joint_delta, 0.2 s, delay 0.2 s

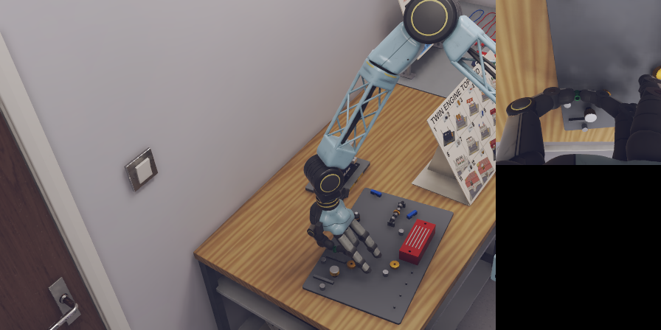R joints 5 52 35 110 -47 37 -126, 607 237 35, -7 -1 -100, -99 -12 7, 7, tips 0 -18 157, 30 111 168, 0 12 160, -30 111 168. Torso joints 556. Camera -174 1180 1424, 58 -50 -65, -73 -66 -14

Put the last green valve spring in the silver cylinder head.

R512487511501511512490493t500501499i500500500m500497499r500506495
